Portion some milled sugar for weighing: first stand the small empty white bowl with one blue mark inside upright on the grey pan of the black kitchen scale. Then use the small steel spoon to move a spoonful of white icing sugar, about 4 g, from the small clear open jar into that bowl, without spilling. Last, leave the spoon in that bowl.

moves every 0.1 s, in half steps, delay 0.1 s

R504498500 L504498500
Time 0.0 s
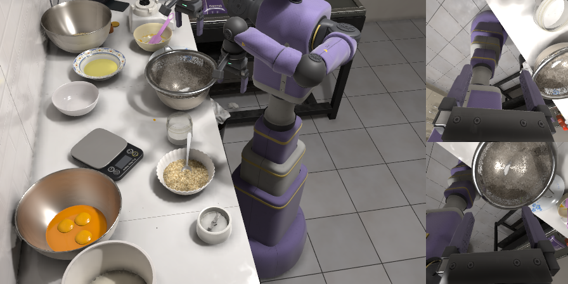C545 R489690563500600500418500557068e501645618 L521706516500600500418500557068e567668485

R504504500e490512497 L504504500e496514500
R504520500e482538498 L504520500e492540499
R502534500e478558498 L502536500e490562499
R502542502e480564498 L502544500e490570499
R504544502e482560498 L504544500e490566499
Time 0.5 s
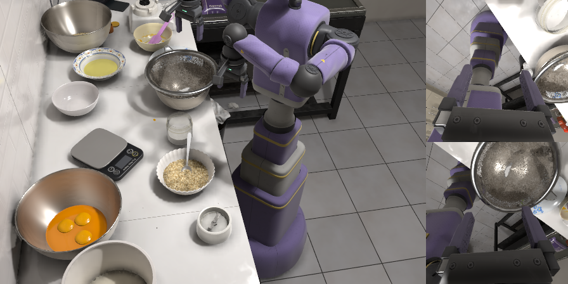C545 R489697563500600500418500557068e497656618 L521714515501600500418500557068e565679484

R504536500e486552497 L504536502e492556499
R504522502e490538495 L504520502e492542501
R504506502e492520497 Le494522501
hold
hold
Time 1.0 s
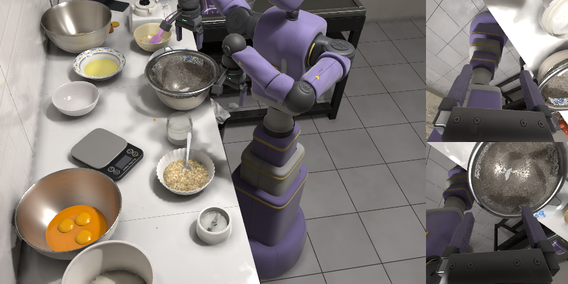C545 R489702563500600500418500557068e496664618 L521719516500600500418500557068e564688484

R504500500
L504500500
R502500500
R488500495494498501500
R461502484482496502500
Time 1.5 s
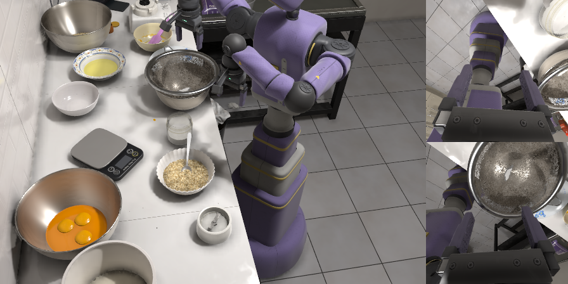C545 R488703563500600500418500557068e495664618 L521719516500600500418500557068e564688484

R428506475473492505500
R397516469469490509500
R370532473468488517500
R353554481475486524500e463566484
R348578492489482531500e457570469
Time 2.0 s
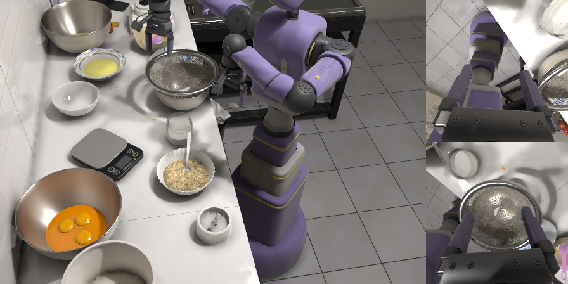C545 R461708556494596473413508548068e489675618 L521719516500600500418500557068e564688484

R351598501506476537500e458568459
R366606510522472540500
R388602515534468540500e465556446
R410586517540466536500e472546445
R430564515541466532500e477528449
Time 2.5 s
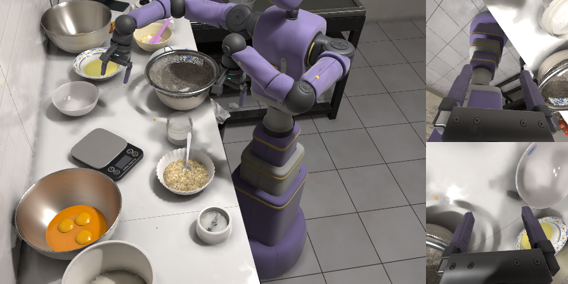C545 R422738557469594485406471517068e478694604 L521719516500600500418500557068e564688484

R448540513536472526500e484516458
R469520509526480517500
R489508505513490509500
R500500504
hold
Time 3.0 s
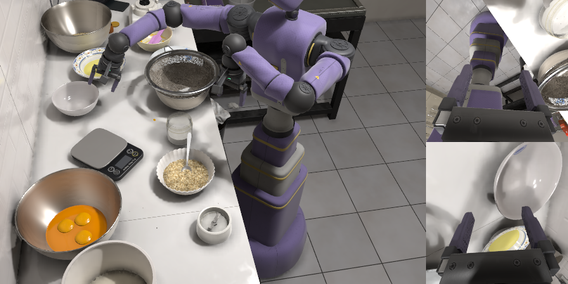C545 R414744559458591497409458495068e476696599 L521719516500600500418500557068e564688484

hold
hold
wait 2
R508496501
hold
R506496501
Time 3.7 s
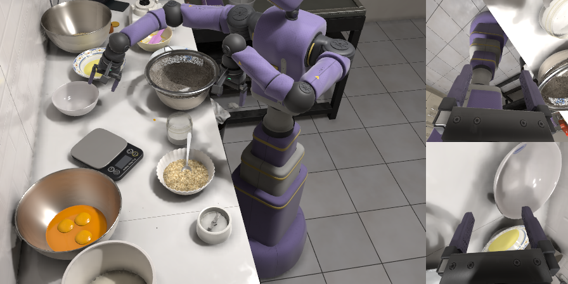C545 R414744559458591497410458495068e476696599 L521719516500600500418500557068e564688484

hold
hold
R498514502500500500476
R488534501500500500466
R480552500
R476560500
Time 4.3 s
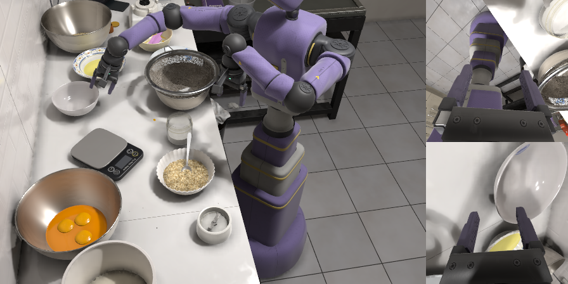C545 R411751559458591497409458495038e475699596 L521719516500600500418500557068e564688484

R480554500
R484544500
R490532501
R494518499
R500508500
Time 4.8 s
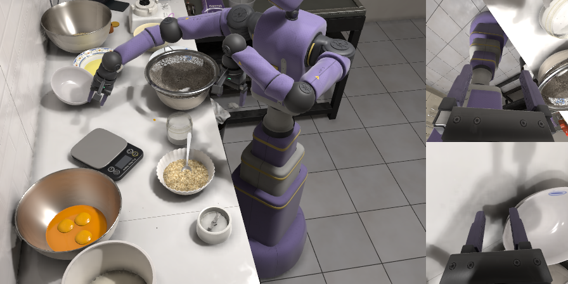C545 R406762559458591498409458495034e474705588 L521719516500600500418500557068e564688484

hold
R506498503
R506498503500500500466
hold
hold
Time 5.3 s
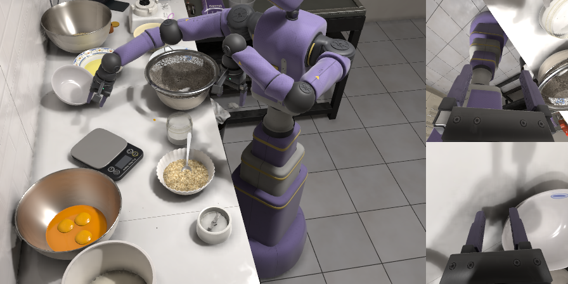C545 R405763559458591497410458495021e474705586 L521719516500600500418500557068e564688484

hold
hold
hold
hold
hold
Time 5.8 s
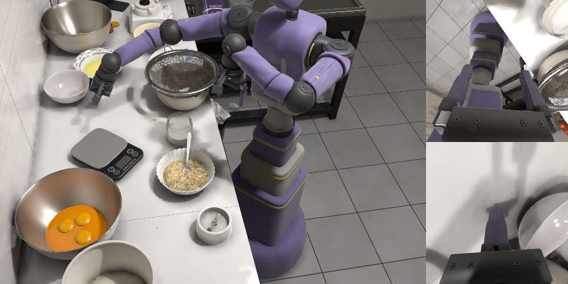C545 R405763559458591498409458495000e474705586 L521719516500600500418500557068e564688484

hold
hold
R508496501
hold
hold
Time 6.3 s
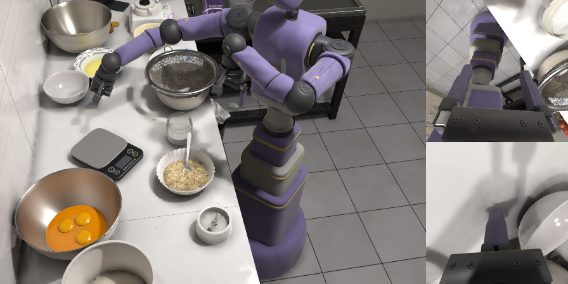C545 R406763559458591497409458495000e474705586 L521719516500600500418500557068e564688484

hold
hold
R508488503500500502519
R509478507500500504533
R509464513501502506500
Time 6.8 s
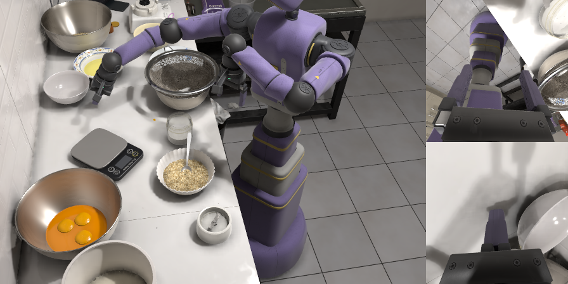C545 R406761559457590497410457495003e474704589 L521719515500600500418500557068e564688484

R508452519501502508534
R507444531499500510500
R506444543499500512500
R503452549499502514500
R499464548499502512500
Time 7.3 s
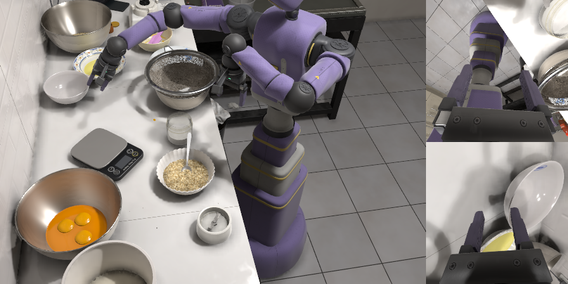C545 R407748567449586498414449496037e476698600 L521719516500600500418500557068e564688484

R498478538499500508500
R500486524500500504500
R503492512
R504496504
hold
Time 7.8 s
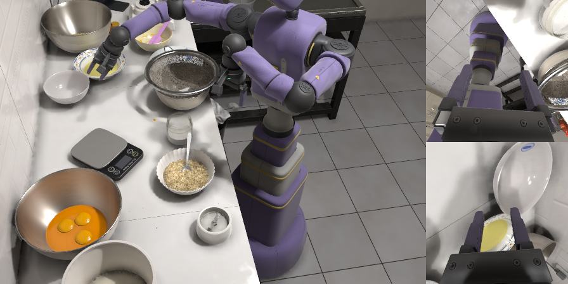C545 R406744575445583498417445497037e479694606 L521719516500600500418500557068e564688484

R504498500500500502500
hold
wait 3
R504500500
R502500500
hold
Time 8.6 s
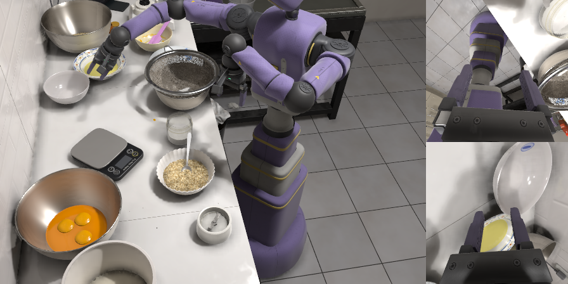C545 R405745575444583498417444497037e479694607 L521719516500600500418500557068e564688484

hold
hold
R496512502500500500497
R484530500
R472546497
R466556499
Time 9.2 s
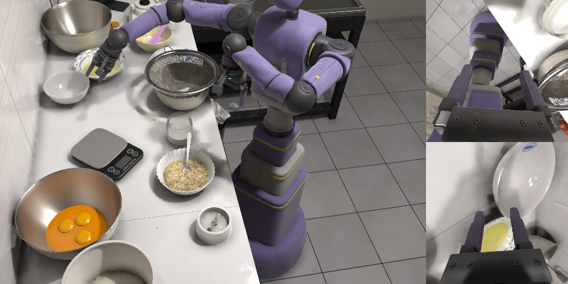C545 R403748575444583498417444497034e478696604 L521719516500600500418500557068e564688484

R470552499
R476540500
R482526500
R494516499
R506508499
